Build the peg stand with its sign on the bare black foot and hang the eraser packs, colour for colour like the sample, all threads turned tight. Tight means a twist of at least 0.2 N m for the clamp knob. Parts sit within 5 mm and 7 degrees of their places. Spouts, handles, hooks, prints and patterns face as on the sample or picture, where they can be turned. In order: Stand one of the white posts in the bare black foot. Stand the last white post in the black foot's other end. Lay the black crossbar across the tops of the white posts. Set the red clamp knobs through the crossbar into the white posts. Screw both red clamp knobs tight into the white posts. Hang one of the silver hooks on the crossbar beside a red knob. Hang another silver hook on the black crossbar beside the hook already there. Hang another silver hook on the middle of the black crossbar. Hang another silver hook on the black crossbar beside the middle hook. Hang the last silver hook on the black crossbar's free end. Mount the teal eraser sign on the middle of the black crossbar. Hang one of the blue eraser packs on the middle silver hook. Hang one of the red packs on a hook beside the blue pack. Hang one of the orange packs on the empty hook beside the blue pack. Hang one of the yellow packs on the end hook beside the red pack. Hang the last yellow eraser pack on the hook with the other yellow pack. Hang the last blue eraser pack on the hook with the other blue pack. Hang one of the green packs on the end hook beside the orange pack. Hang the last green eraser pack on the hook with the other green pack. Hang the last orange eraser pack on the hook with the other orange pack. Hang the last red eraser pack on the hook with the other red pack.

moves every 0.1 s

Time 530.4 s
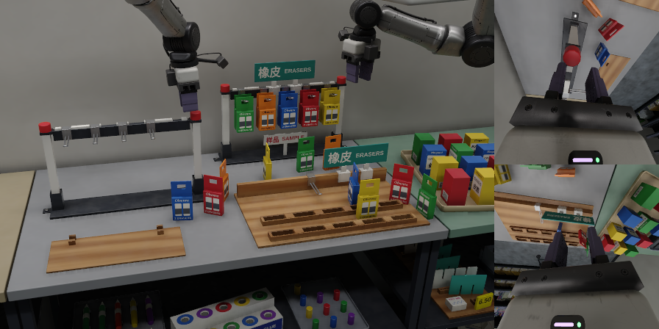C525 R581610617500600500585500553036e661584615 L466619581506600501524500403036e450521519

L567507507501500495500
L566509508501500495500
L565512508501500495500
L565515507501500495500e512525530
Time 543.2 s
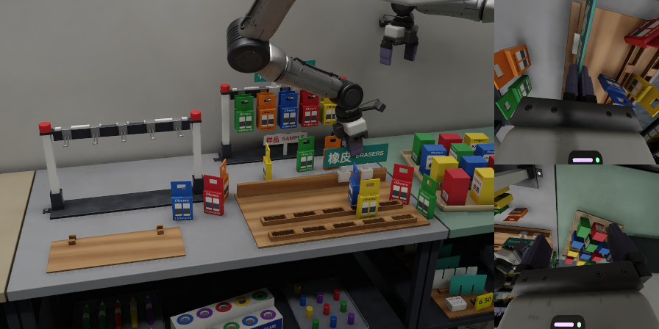C525 R622611668500600500585500553094e692561627 L581658597526596506524500403003e504574564

L500488500
L499479500
L498474500
L490471498
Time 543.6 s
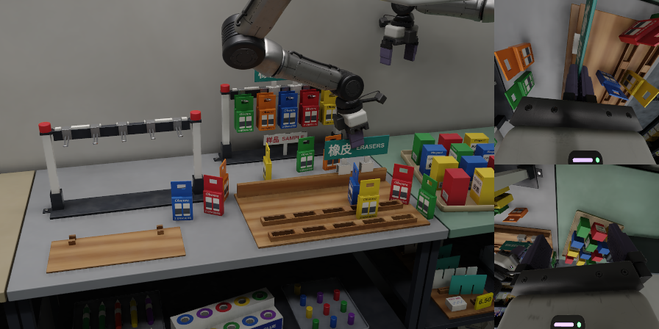C525 R622611668500600500585500553094e692561627 L580650597525596506524500403003e500571565

L475470494e469481497
L460471490e459476490
L452475487e456474483
L450478486
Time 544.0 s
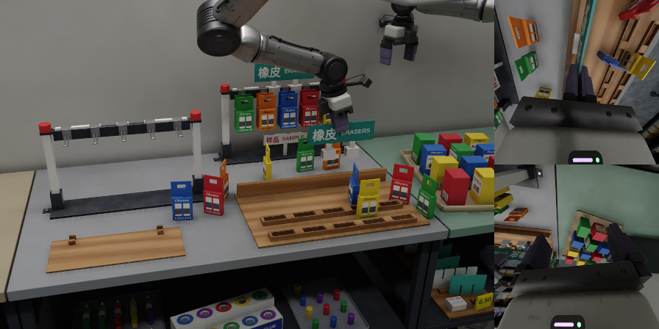C525 R622611668500600500585500553094e692561627 L566638594525596507524500403003e484562561

L448480486
L448480487
L448480487
L448480487
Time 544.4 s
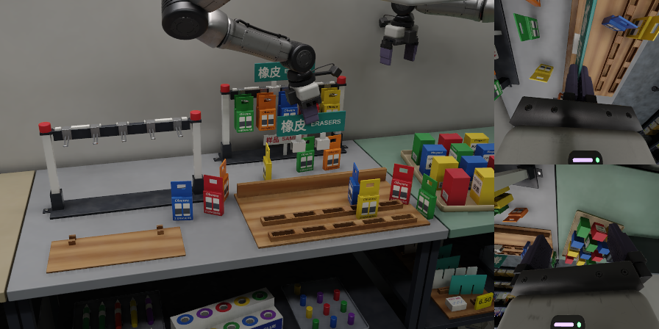C525 R622611668500600500585500553094e692561627 L544629588526596506524500403003e467549548

L448481487
L448481487e473464468
L447481487
L447481488
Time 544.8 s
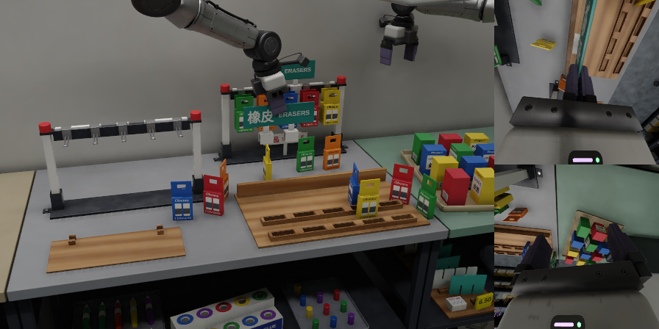C525 R622611668500600500585500553094e692561627 L521621582526596507524500403003e456535534

L447481488
L447481489
L447482490
L447483490
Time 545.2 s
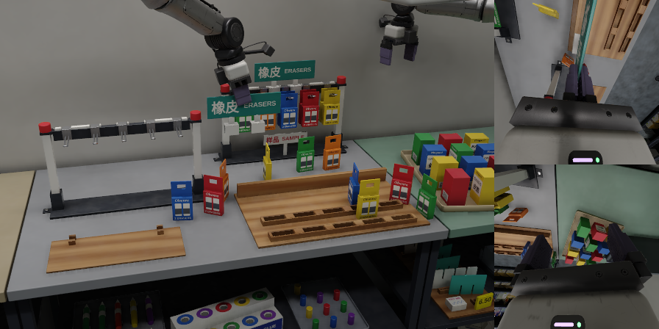C525 R622611668500600500585500553094e692561627 L501614578526596506524500403003e450522518

L446483490
L446483491
L446484492e500484477
L446485493e501487480
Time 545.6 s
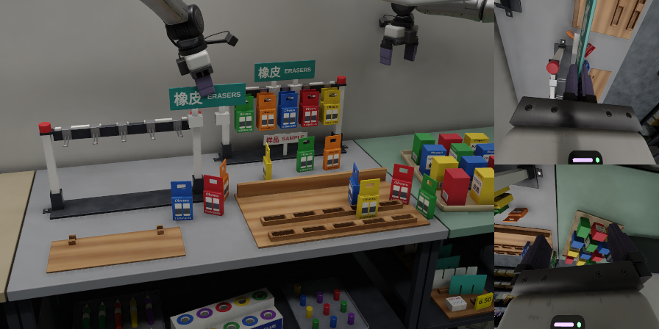C525 R622611668500600500585500553094e692561627 L476606573526596506524500403003e450514505

L445485493e501489484
L445486494
L444487496
L444489499
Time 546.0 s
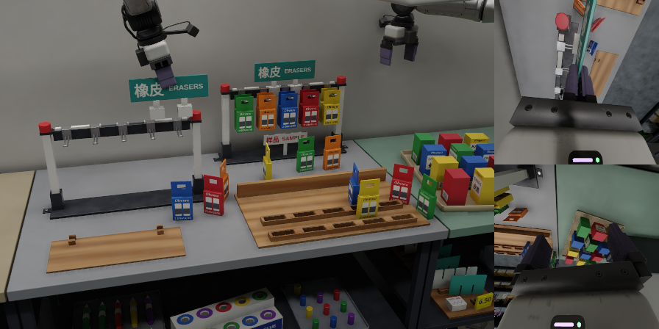C525 R622611668500600500585500553094e692561627 L452600571526596506524500403003e450511500

L443492502
L446498505
L450506506
L462512505
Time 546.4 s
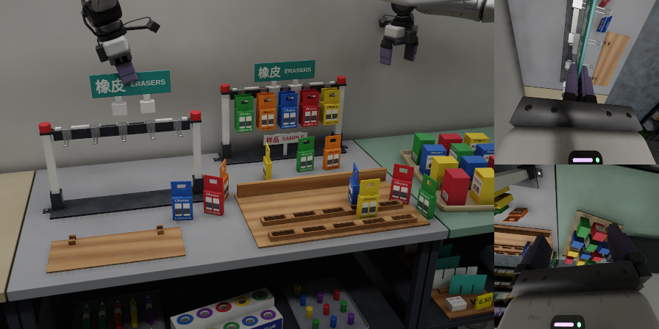C525 R622611668500600500585500553094e692561627 L431598572526596506524500403003e449513507

L480516503e499508520
L493515501
L499508501
hold
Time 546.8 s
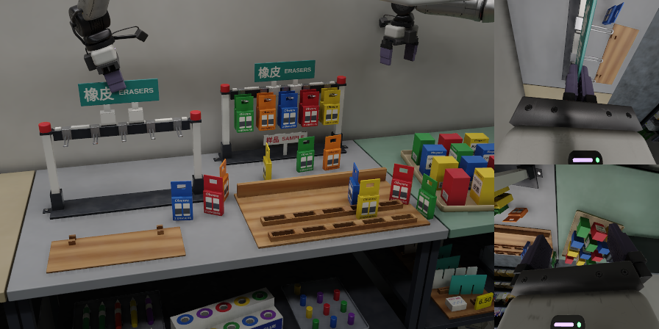C525 R622611668500600500585500553094e692561627 L424604573526596506524500403003e449516512

hold
hold
L500500500
L500501500
L499504500
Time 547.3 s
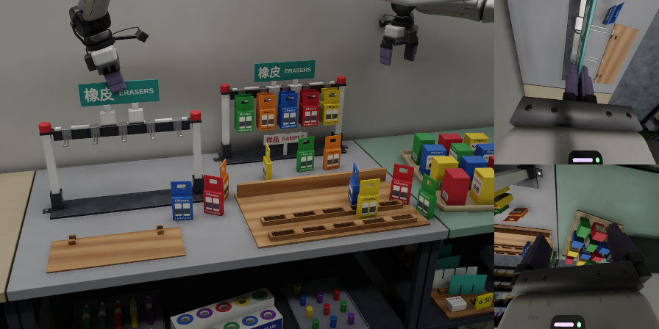C525 R622611668500600500585500553094e692561627 L424604573526596506524500403003e449516512

L498507500
L499509500
L500511500
L500513500
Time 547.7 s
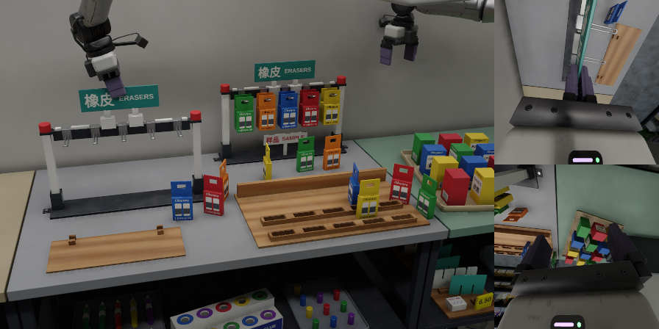C525 R622611668500600500585500553094e692561627 L423608573526596506524500403003e449518514

L500515500
L500513500
L500509500
L499504500
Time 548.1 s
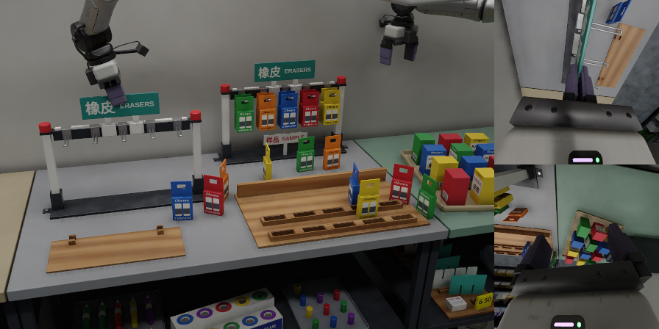C525 R622611668500600500585500553094e692561627 L423613573526596506524500403003e450521516

hold
hold
L500500500
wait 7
L500500500500500500517
hold
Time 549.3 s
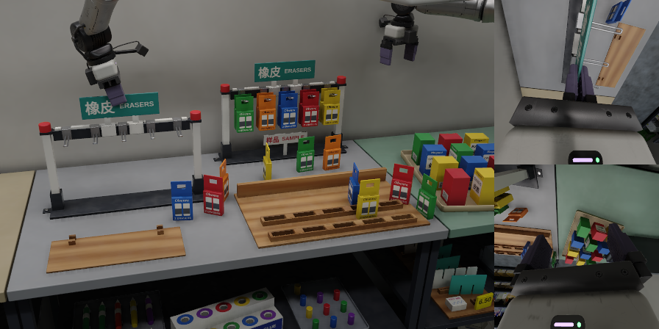C525 R622611668500600500585500553094e692561627 L423613573526596506524500403003e450521516

hold
hold
hold
hold
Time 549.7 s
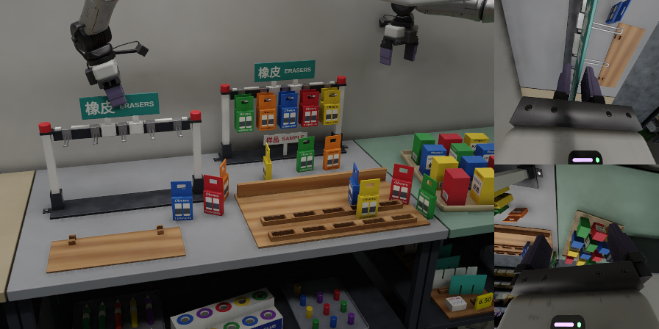C525 R622611668500600500585500553094e692561627 L423613573526596506524500403020e450521516

hold
L500496500
L500490499
L500483499
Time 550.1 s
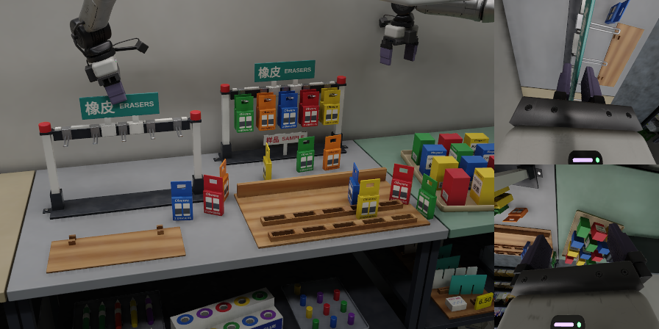C525 R622611668500600500585500553094e692561627 L423610573526596506524500403020e450520515

L500476499500499501540
L508475496500492500540
L519478489501481499540
L528490483502472498540
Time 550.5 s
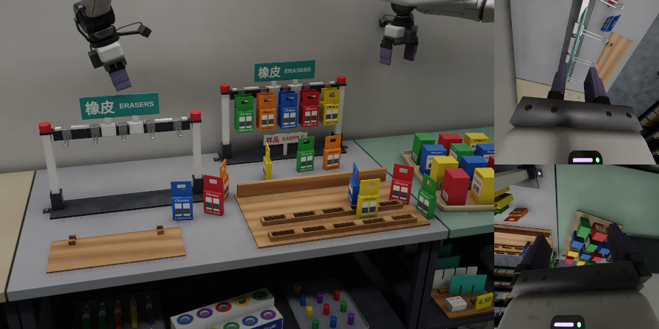C525 R622611668500600500585500553094e692561627 L428600570524596512541501409035e449514506

L533504480502467498535
L536516480502464498500
L536522479502463498500
L533525479502465498500
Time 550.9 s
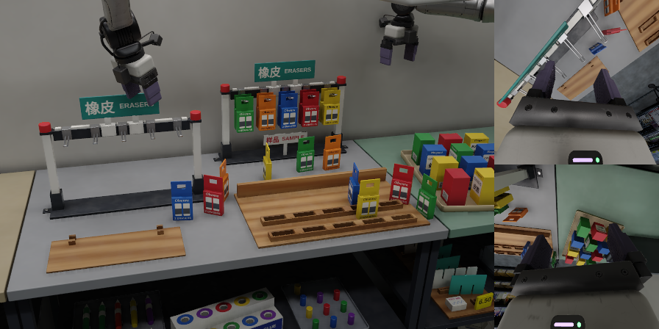C525 R622611668500600500585500553094e692561627 L443607562516595525581502442066e452511490

L530527481501468499500
L527529483501471499500
L524531485502474499500
L521533486502478498500
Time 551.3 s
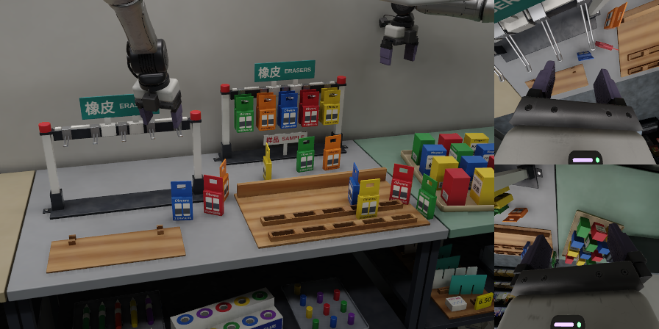C525 R622611668500600500585500553094e692561627 L454620554506595532598502478066e454513487

L520537488501480498500
L518545489501481499500
L515551491501483500500
L510550493501489500500
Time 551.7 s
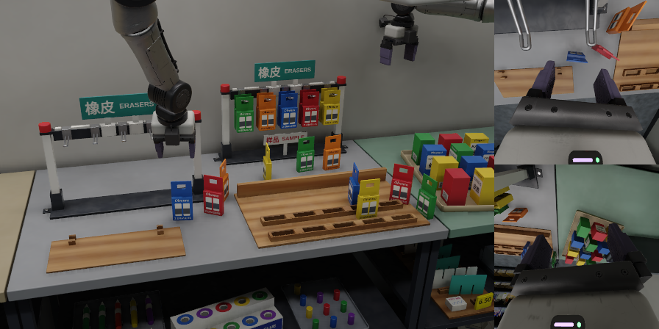C525 R622611668500600500585500553094e692561627 L461640550499594534600500503066e454524491

L505543496500493500500
L502531498
L501519500500499500500
L499509500
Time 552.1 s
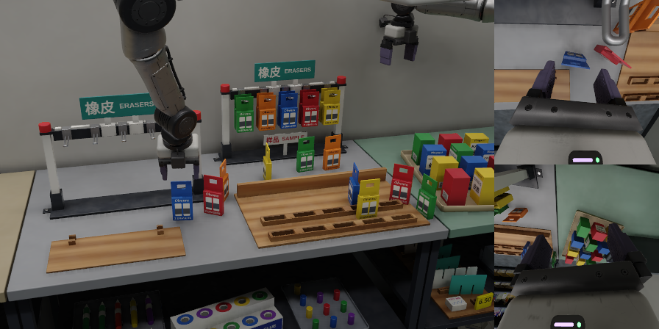C525 R622611668500600500585500553094e692561627 L462652550498594534600500507066e457536495

hold
hold
L500500500
L500506500
L500513499
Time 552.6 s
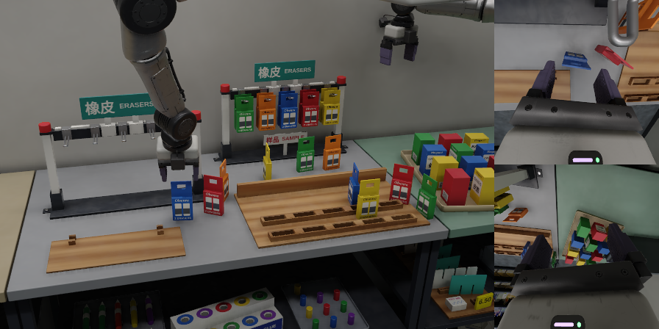C525 R622611668500600500585500553094e692561627 L462653549498594534600500507066e457537495

L500518500
L500520500
L500519500
L501515500
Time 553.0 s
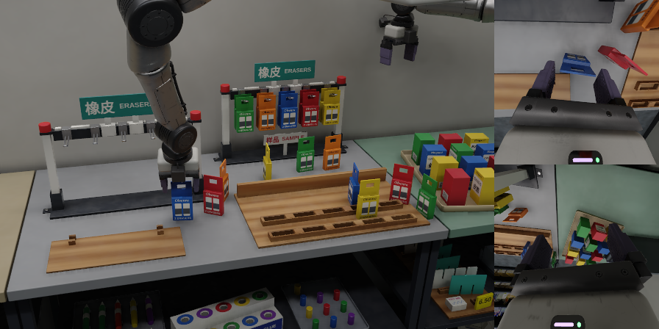C525 R622611668500600500585500553094e692561627 L462661549498594534600500507066e460544498

L500508500
hold
hold
L500500500500500500483
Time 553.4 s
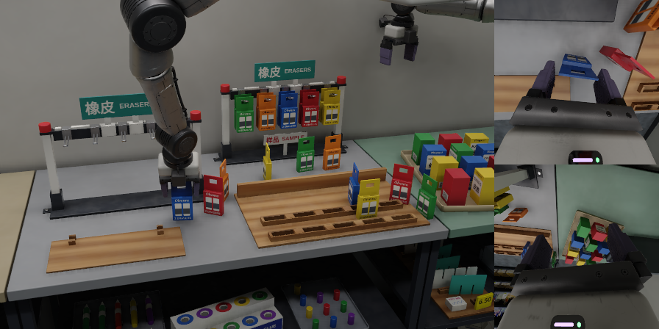C525 R622611668500600500585500553094e692561627 L462663549498594534600500507066e461545499

hold
hold
hold
hold
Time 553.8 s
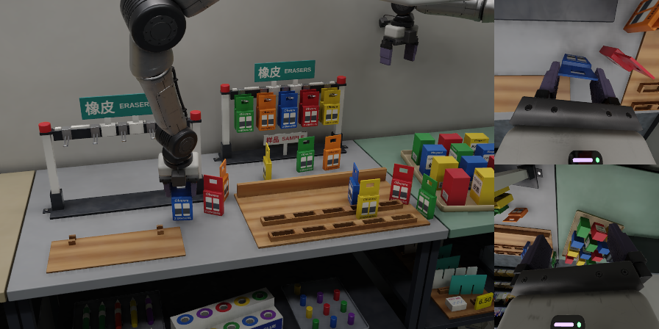C525 R622611668500600500585500553094e692561627 L462663549498594534600500507052e461546499

hold
L500499500500500500495
L500492500
L499483499
L494475498500499500500
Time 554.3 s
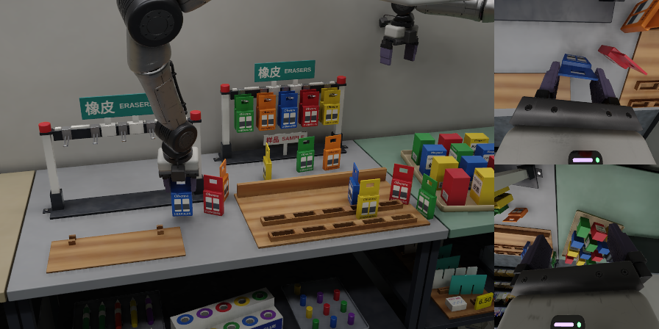C525 R622611668500600500585500553094e692561627 L462658549498594534600500507052e459543497

L487470498500498500500
L475467496500496500500
L463466493500494500500
L458468491500494500500
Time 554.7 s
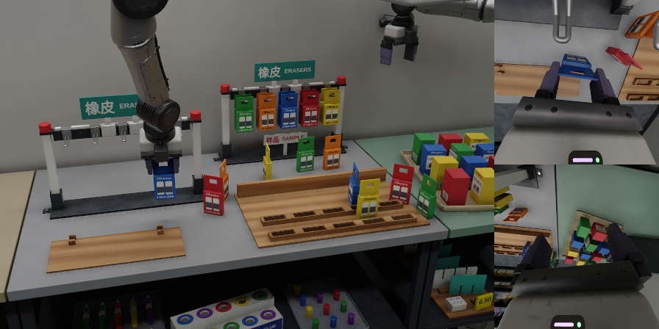C525 R622611668500600500585500553094e692561627 L450644547495594534599500514052e455530494

L458472492500494500500
L461477496500494500500e494477502
L465480501500495500500e496483503
L470483504500496500500e497488503
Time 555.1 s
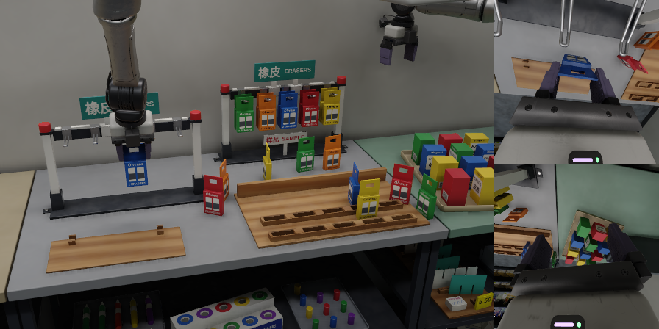C525 R622611668500600500585500553094e692561627 L434635546493594533598500522052e452519495

L478488510500497500500e498496504
L488495513e500503503
L495499510
hold
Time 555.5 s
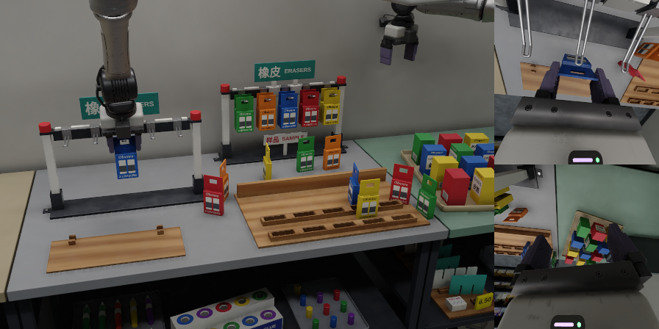C525 R622611669500600500585500553094e692561627 L429632550492594533597500524052e452519496

hold
hold
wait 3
L501500500
hold
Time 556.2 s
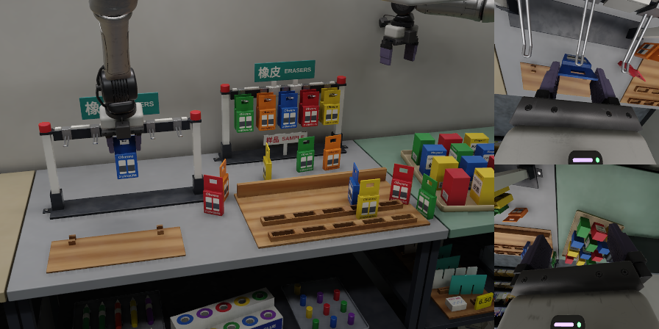C525 R622611668500600500585500553094e692561627 L429632550492594533597500524052e452519496

hold
hold
L498501505
L497502510
L497503514e500508507
